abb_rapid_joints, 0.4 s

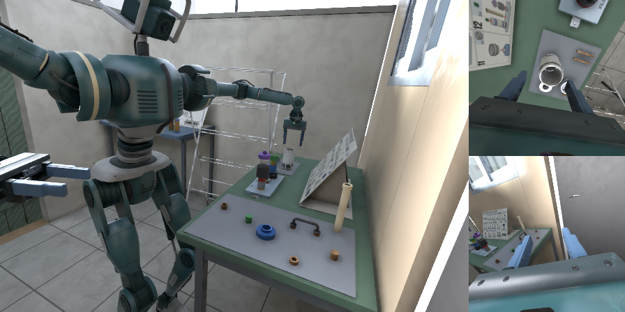R joints -4 126 -66 129 69 73 4, 320 -361 267, 82 57 -4, 57 -82 0, 56. L joints 107 93 -114 72 92 -82 -98, 329 663 150, 2 -1 -100, -97 -22 -1, 73. Torso joints 409. Base. Camera 759 -516 458, -53 79 -31, 82 57 7
T_ROB_R: MoveAbsJ [-4.5,125.6,-65.7,129.1,69.1,72.9,3.6], vmax, fine, tool0;
T_ROB_R: g_MoveTo 56.1;
T_ROB_L: MoveAbsJ [107.2,93.0,-114.2,72.1,91.9,-82.3,-97.9], vmax, fine, tool0;
T_ROB_L: g_MoveTo 72.7;
Set_torso [409.4];
Set_base [0.0,0.0,0.0];

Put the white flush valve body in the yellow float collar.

T_ROB_R: MoveAbsJ [-4.5,125.5,-65.7,129.1,69.2,72.9,3.6], vmax, fine, tool0;
T_ROB_L: MoveAbsJ [105.4,94.4,-115.5,72.8,92.5,-79.2,-98.7], vmax, fine, tool0;
